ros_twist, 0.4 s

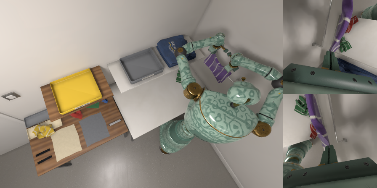R 418 44 1361, 34 -21 -91, 79 -47 40, 2. L 519 216 1361, 34 -21 -92, -79 47 -40, 2. Base. Camera -564 385 2344, 37 15 -92, 52 -85 7

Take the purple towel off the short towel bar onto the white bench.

right_twist: {linear: {x: 0.002, y: 0.000, z: 0.000}, angular: {x: 0.00, y: -0.02, z: 0.00}}
right_gripper: {position: 0.004}
left_twist: {linear: {x: 0.000, y: 0.000, z: 0.000}, angular: {x: 0.00, y: 0.00, z: 0.00}}
left_gripper: {position: 0.004}
cmd_vel: {linear: {x: -0.020, y: -0.007}, angular: {z: 0.117}}
